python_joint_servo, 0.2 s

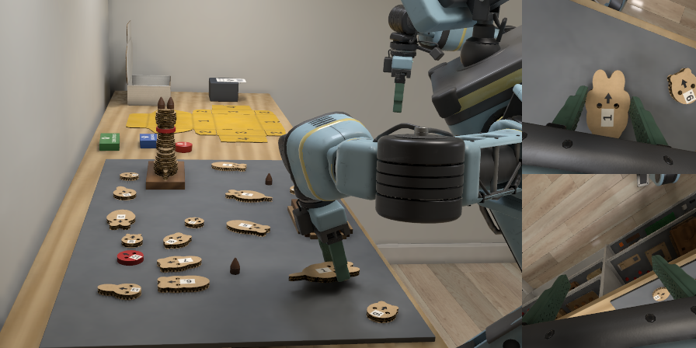R joints 90 110 -34 133 -65 100 -149, 278 -439 194, 0 0 -100, 0 100 0, 110. L joints 137 64 -111 129 -71 82 -95, 350 258 45, -28 -13 -95, -42 91 0, 56. Torso joints 328. Base. Camera 272 1290 515, 19 -94 -30, -98 -21 4
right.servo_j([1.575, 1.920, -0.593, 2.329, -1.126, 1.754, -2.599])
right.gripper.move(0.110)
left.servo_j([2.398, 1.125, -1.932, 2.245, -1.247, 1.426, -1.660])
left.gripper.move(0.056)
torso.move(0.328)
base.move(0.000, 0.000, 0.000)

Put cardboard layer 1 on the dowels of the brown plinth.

right.servo_j([1.577, 1.919, -0.584, 2.326, -1.120, 1.761, -2.598])
left.servo_j([2.493, 1.051, -1.915, 2.243, -1.147, 1.375, -1.396])
left.gripper.move(0.047)
torso.move(0.326)
